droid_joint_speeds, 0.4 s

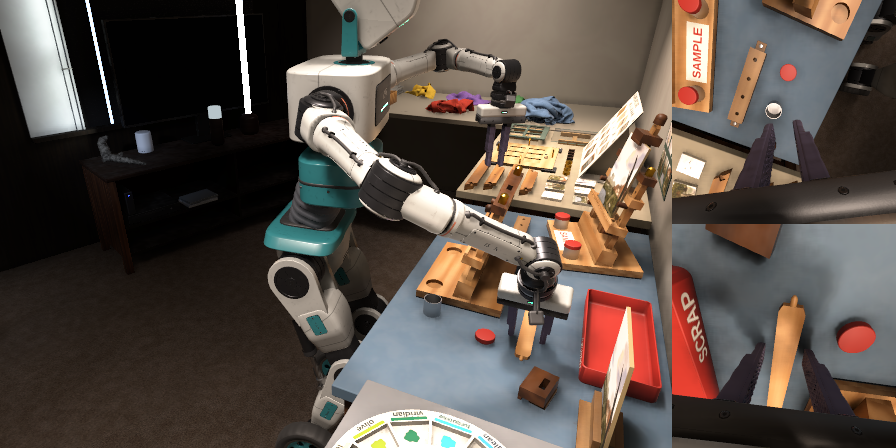R joints 78 54 -106 73 116 -53 -72, 524 -303 7, 8 40 -91, -98 20 0, 52. L joints 106 52 -102 107 99 -88 -18, 443 245 207, 0 0 -100, -95 -32 0, 26. Torso joints 350. Base. Camera 353 -1219 669, -24 87 -43, 97 26 -1

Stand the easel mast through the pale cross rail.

[0.05, -0.01, -0.09, 0.00, 0.06, 0.04, -0.02, 0.89, 0.00, 0.00, 0.00, 0.00, 0.00, 0.01, 0.00, 0.80, 0.003, 0.000, 0.000, 0.000]
